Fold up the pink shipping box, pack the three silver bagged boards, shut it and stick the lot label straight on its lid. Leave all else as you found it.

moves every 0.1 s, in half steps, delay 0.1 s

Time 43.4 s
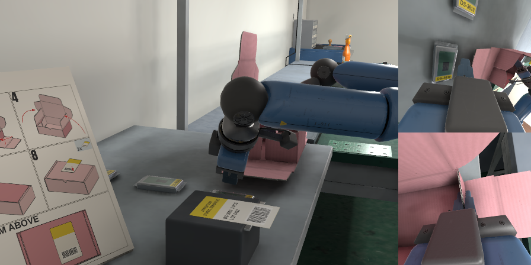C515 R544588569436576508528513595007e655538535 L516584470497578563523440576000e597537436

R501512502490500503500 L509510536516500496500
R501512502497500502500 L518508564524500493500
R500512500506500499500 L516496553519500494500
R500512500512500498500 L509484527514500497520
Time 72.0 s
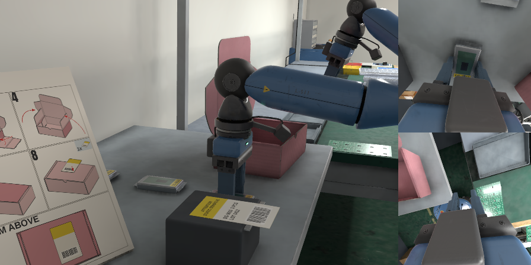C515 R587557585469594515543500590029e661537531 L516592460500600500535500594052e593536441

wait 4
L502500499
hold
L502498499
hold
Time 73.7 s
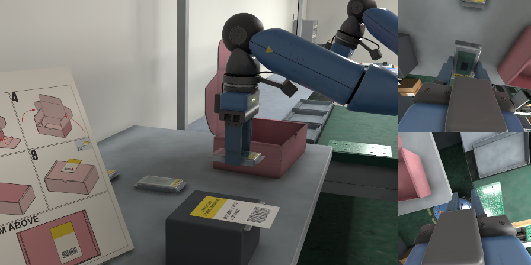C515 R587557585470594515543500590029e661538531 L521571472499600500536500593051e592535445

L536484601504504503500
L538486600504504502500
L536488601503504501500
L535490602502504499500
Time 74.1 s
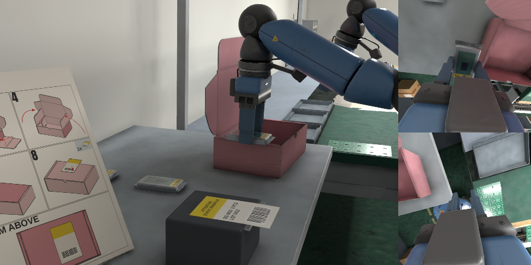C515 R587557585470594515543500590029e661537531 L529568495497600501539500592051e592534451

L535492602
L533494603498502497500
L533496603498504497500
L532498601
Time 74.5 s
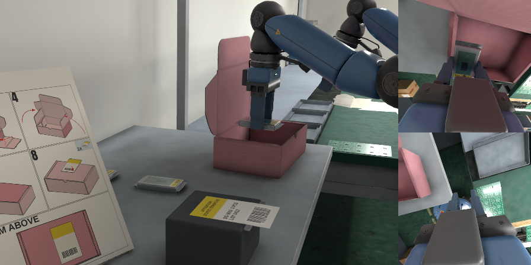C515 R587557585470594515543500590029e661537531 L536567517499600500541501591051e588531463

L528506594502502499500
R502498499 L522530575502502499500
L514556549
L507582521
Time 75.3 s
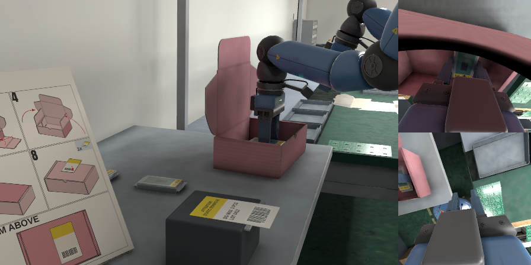C515 R587557585470594515543500590029e661537531 L543589538500600500543500590051e587527472

hold
hold
L500500500500500500490
L500500500500500500490
L500500500500500500490
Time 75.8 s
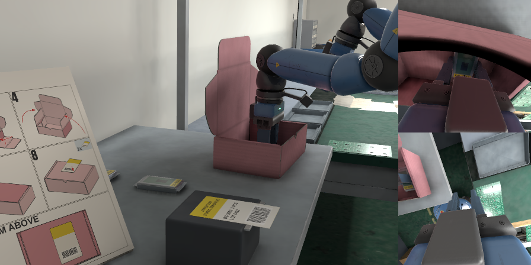C515 R587557585469594515543500590029e661537531 L543591538500600500543500590051e587527472

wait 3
L502500499500500500510
L502500499500500500506
hold
hold
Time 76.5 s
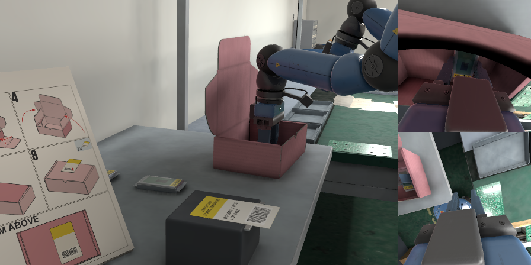C515 R587557585469594515543500590029e661537531 L543591538500600500543500590056e587527472

hold
hold
L500492500500500500503
L498458501
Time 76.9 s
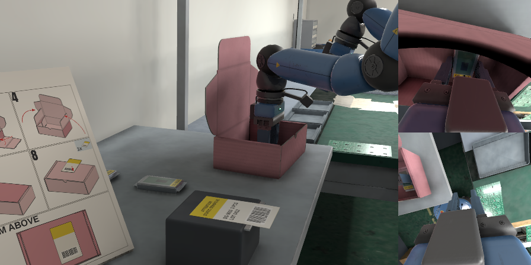C515 R587557585469594515543500590029e661537531 L543591538500600500543500590057e587527472

L497424499
L496412493
L495416482500500500503
L484438463
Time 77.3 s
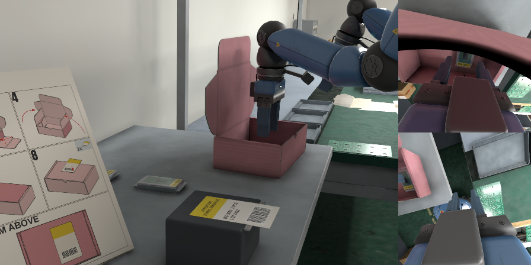C515 R587557585469594515543500590029e661537531 L542573536500600500543500590063e587527471

L473462440499496498503
L462482420499494498500
L456494410500496500503
L458500405498496501500
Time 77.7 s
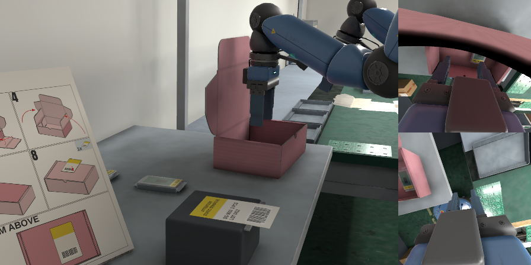C515 R587557585469594515543500590029e661538531 L534568520500600501540499592069e586530463

L459502406498494501503
L456500405498494501500
L456500405500494500503
L455500408500494500500
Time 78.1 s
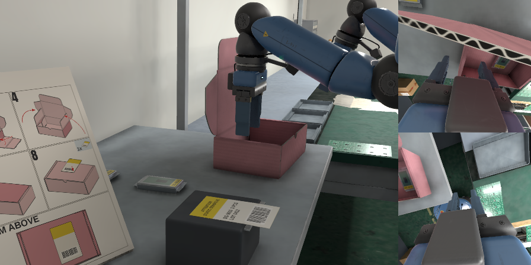C515 R587557585469594515543500590029e661537531 L524568499500600501536499593075e587532454

L453500409499496503503
L452502419498496501500
L446504432497494499500
L435506450
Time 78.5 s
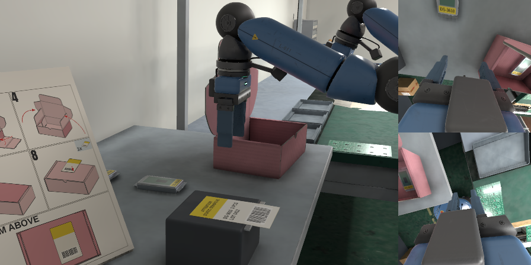C515 R587557585469594515543500590029e661537531 L513568481500600500532500595078e583532449

L427510468500496500500
L416514490500496500500
L407516506
L409516514498498501500
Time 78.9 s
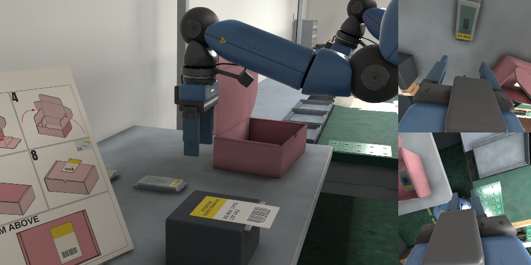C515 R587557585469594515543500590029e661537531 L495572477501600500530500595078e569526451

L420514517499496503500
L446508514
L474502508
L492500502500500500500
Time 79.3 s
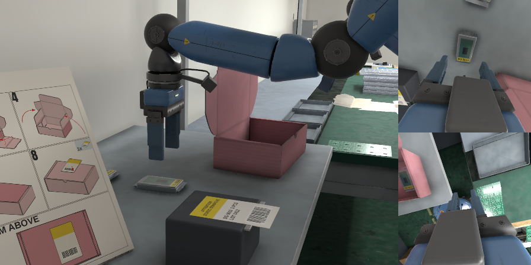C515 R587557585470594515543500590029e661537531 L482574480500600500528500596078e558518454

hold
hold
hold
L498544501
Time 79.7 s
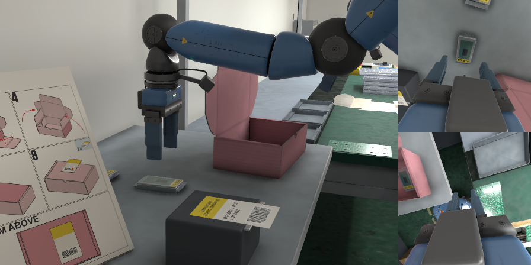C515 R587557585469594515543500590029e661537531 L482574480500600500528500596078e558518454

L497584499
L501584497
L500562500
L500532500
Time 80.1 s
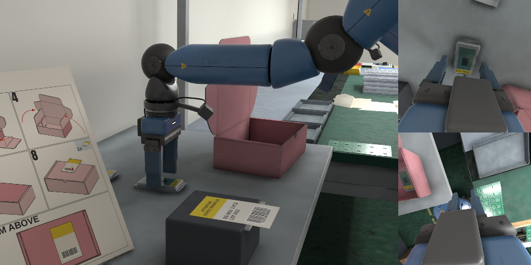C515 R587557585470594515543500590029e661537531 L482591479501600500528500596078e556517455

hold
hold
L502500499500500500497
L500500500
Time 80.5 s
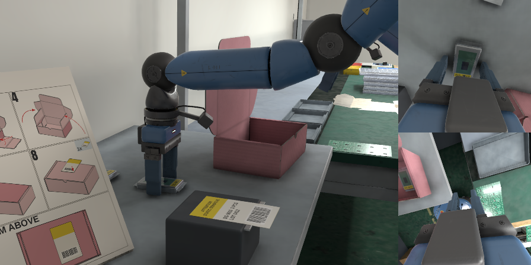C515 R587557585469594515543500590029e661537531 L482592479500600500528500596078e556516455

hold
hold
hold
L502498499501500502497
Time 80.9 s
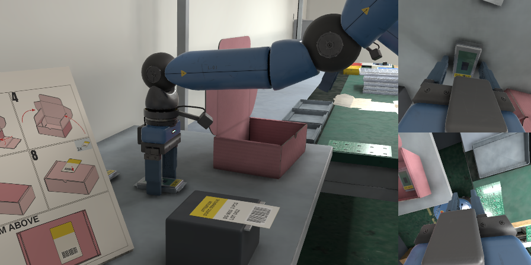C515 R587557585470594515543500590029e661537531 L482592479500600500528500596075e556516455

hold
L500500500500500500497
hold
L500500500500500500497
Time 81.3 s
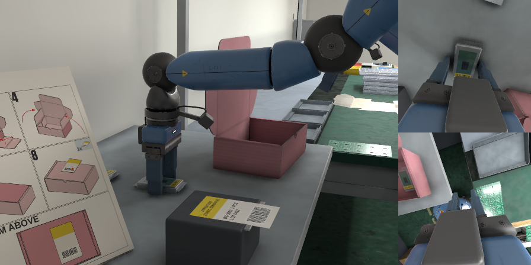C515 R587557585469594515543500590029e661537531 L482592479500600500528500596069e556517455

hold
L500498500500500500497
L500498500
L500500500500500500497
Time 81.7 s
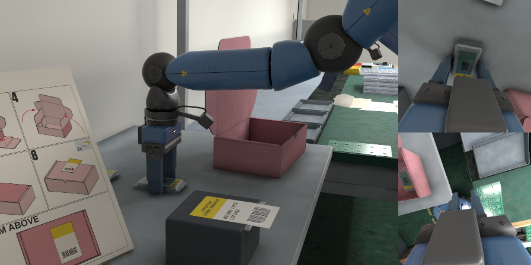C515 R587557585469594515543500590029e661537531 L482592479500600500528500596063e556517455

hold
L500498500500500500497
hold
L500500500500500500497
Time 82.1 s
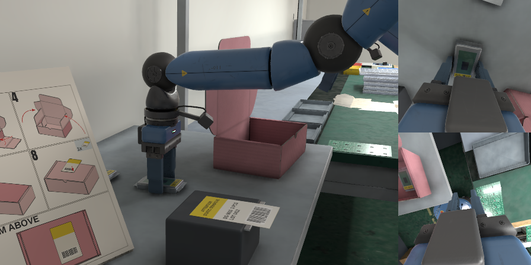C515 R587557585470594515543500590029e661537531 L482592479500600500528500596057e556517455

hold
L500500500500500500497
hold
L502500499500500500497
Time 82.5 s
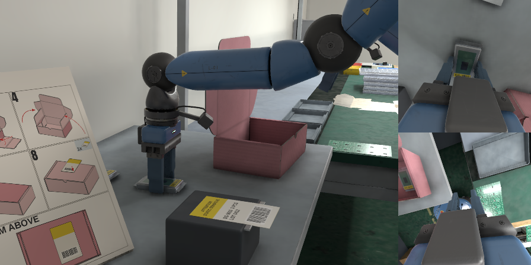C515 R587557585469594515543500590029e661537531 L482592479500600500528500596052e556517455

hold
hold
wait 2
L500456500
L503414501
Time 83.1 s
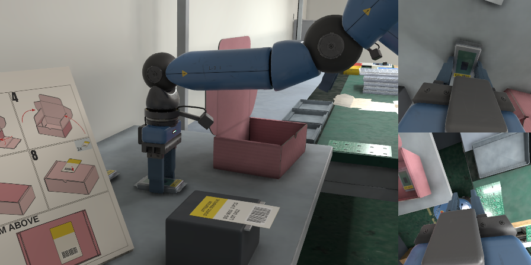C515 R587557585470594515543500590029e661538531 L482591479500600500528500596051e557518454

L519410496500502500500
L540426489
L562446483500504500500
L580464480499506498500
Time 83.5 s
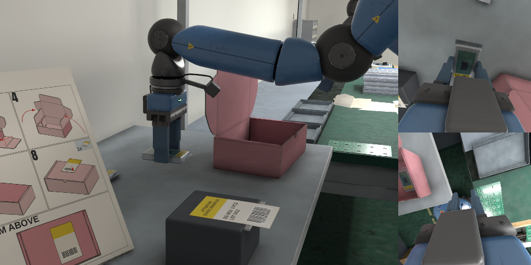C515 R587557585470594515543500590029e661537531 L487573478499600500530500596051e565524452

L591476486499508498500
L589482498500508500500
L580486519500506500500
L567490538501506502500
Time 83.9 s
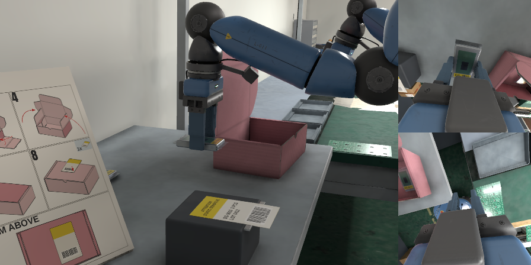C515 R587557585470594515543500590029e661538531 L506567476499600500535500594051e580531449

L558494559501506502500
L554498575502506499500
L547498584502506499500
L546500589499504498500
